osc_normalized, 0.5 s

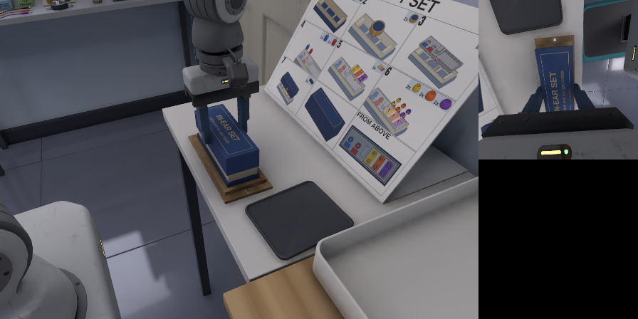R 424 139 70, 0 0 -100, -100 6 0, 58. Camera 225 -323 417, 34 69 -64, 89 -46 -2

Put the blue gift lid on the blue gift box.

[0.002, 0.000, -0.104, 0.000, 0.000, 0.000, -0.02]
